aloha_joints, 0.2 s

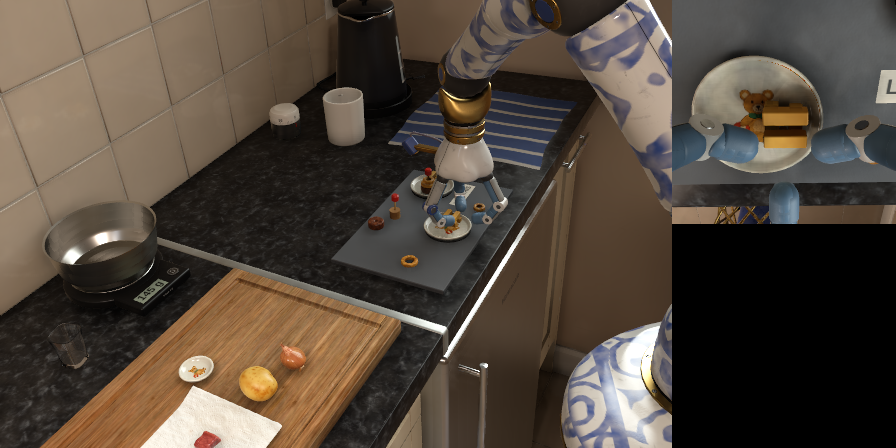R joints 16 31 -42 109 27 50 72, 346 -324 23, 1 0 -100, -81 -58 -1, 33, tips 0 -25 133, 22 13 133, -20 12 132. Torso joints 533. Base. Camera 361 619 659, 16 -81 -56, -99 -14 -9
[0.271, 0.540, -0.735, 1.908, 0.477, 0.873, 1.265, 0.23, 0.000, -0.025, 0.133, 0.022, 0.013, 0.133, -0.020, 0.012, 0.132, 0.533, 0.000, 0.000, 0.000]

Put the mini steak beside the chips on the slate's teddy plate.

[0.271, 0.540, -0.735, 1.909, 0.477, 0.873, 1.265, 0.24, 0.000, -0.025, 0.133, 0.022, 0.013, 0.133, -0.021, 0.012, 0.132, 0.533, 0.000, 0.000, 0.000]
